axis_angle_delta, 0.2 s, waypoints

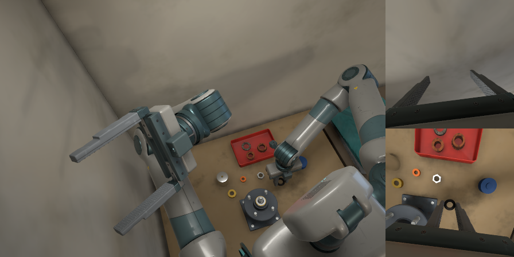R 373 -172 74, 0 1 -100, -21 -98 -1, 36. L 238 321 947, -36 88 30, -60 3 -80, 128. Camera -9 212 1379, 53 -12 -84, -45 -88 -16

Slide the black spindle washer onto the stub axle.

right position: -1.1 3.0 5.4; rotation: -0.57 0.73 0.37 0.3; gripper: 2.6
left position: 0.0 0.1 0.0; rotation: -0.96 0.08 0.26 0.1
